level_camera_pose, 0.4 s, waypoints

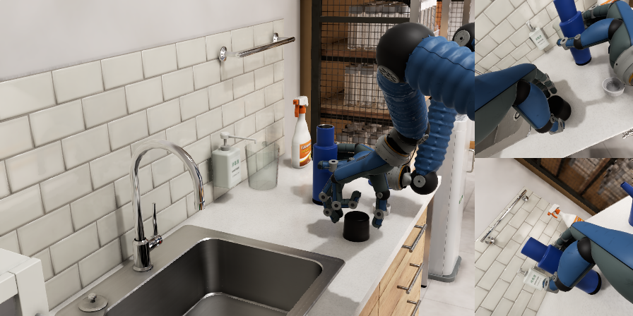R 250 594 1716, -100 -1 -1, -1 0 100, 93, tips 27 16 198, 37 134 200, 7 135 200, -22 135 194. L 311 679 1465, 0 100 0, 87 0 -50, 89, tips 27 -18 198, 42 -133 199, 11 -133 200, -18 -65 106. Camera 743, -1 32 95, 100 3 0
R562649679400499499499500600093t500500500i500500500m500500500r500500500 L578670616500600500587500450089t500500500i500500500m500500500r500500500

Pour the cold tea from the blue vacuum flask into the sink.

R551649679400500500500500600080t500506500i500493500m500494500r500493500 L578676616500600500587500450087i500502500m500502500r500500501
